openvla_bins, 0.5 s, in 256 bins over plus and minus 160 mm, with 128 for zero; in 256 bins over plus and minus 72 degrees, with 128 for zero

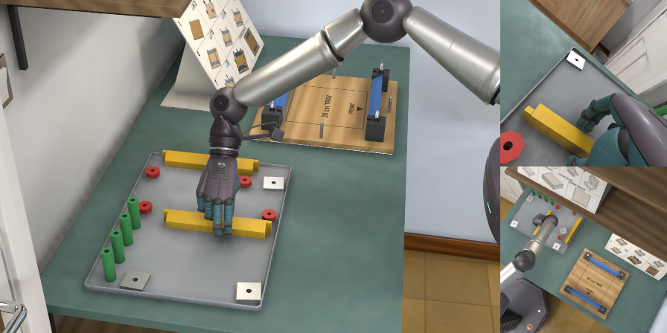R -47 114 1472, 0 83 56, -17 55 -82, 41, tips 15 19 124, 23 74 125, 7 75 126, -10 40 66, -21 39 60. Base. Camera 1755, 0 -82 -57

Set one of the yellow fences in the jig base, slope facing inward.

129 128 128 128 128 128 103 128 130 128 128 125 129 128 125 128 128 128 128 128 128 128 128 128 128
